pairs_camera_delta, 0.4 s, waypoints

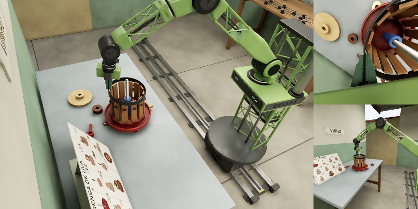R -246 -81 1221, -14 70 70, 99 14 6, 3. Base. Camera 1819, 7 -71 -70

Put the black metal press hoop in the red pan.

position x=+1 y=+4 z=+4 rotation rx=+0.2 ry=-1.3 rz=+1.4 grip=-3
